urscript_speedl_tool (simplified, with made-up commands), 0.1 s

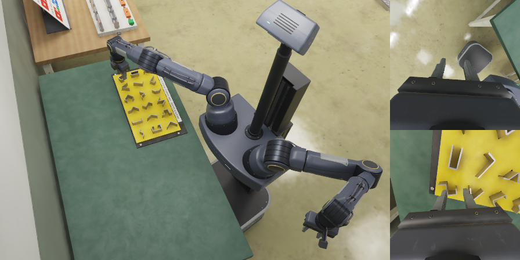R -316 1393 1244, 1 100 2, 66 0 -75, 39. L 520 1259 368, 0 100 0, -91 0 41, 45. Base. Camera 1457, 5 84 54, 100 -6 0

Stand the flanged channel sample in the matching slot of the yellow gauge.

right: speedl(in_tool([0.039, 0.126, -0.155, 0.00, 0.00, 0.00]), a=5)
right: rq_move(71)
left: speedl(in_tool([0.000, 0.000, 0.000, 0.00, 0.00, 0.00]), a=5)
left: rq_move(150)
set_base([0.000, 0.000, 0.00])
